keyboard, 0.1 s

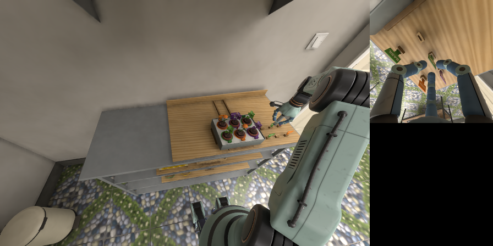R 558 585 463, -1 100 1, 78 0 63, 23, tips 0 -19 147, 17 10 147, -16 10 147. Base. Camera 668, 0 79 61, 100 0 0

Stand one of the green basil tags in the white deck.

> f8 x7 thumb 0 5 0 index -5 -4 0 middle 5 -3 0
